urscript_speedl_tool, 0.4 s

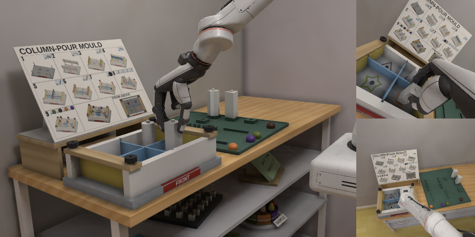R -25 289 1121, -2 100 0, -76 -1 65, 30, tips 21 40 176, 34 91 178, 8 92 177, -14 60 80, -31 59 72. Base. Camera 426, -1 23 97, 100 4 0

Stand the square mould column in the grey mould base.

speedl(in_tool([0.000, -0.001, 0.019, 0.00, 0.00, 0.00]), a=5)
rq_move(226)
set_thumb([0.000, 0.000, 0.000])
set_index([0.000, 0.000, 0.000])
set_middle([0.000, 0.000, 0.000])
set_ring([0.000, 0.000, 0.000])
set_little([0.000, 0.000, 0.000])
set_base([0.000, 0.000, 0.000])
